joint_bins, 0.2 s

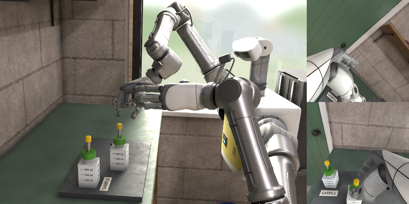R joints 143 53 -109 119 -92 58 -47, 511 3 1085, 22 43 -88, 90 -44 0, 21, tips 14 25 134, 15 78 136, 7 47 80, -11 44 71. L joints 30 71 33 128 -88 72 -71, 434 244 1239, 32 -94 -14, -94 -34 9, 104, tips 9 10 133, 25 -112 135, 7 -113 135, -11 -113 131. Torso joints 578. Camera 553 1122 1466, -11 -95 -29, -99 11 3

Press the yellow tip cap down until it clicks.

139 143 131 138 140 135 120 84 127 122 128 129 132 128 128 128 128 128 128 128 128 128 128 128 128 128 128 255 128 128 128 128 128 128 128 128 128 128 128 128 129
